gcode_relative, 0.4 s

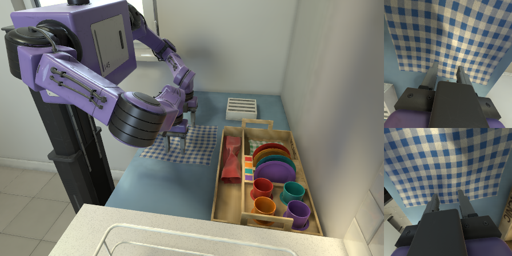R 312 -20 852, 0 0 -100, 100 -1 0, 48. L 317 169 852, 1 0 -100, -100 0 -1, 47. Base. Camera 512 -716 1405, -16 83 -54, 98 18 -2

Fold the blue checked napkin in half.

T1 G91 G1 X0.5 Y2.6 Z-13.7
T2 G91 G1 X1.7 Y2.5 Z-14.6
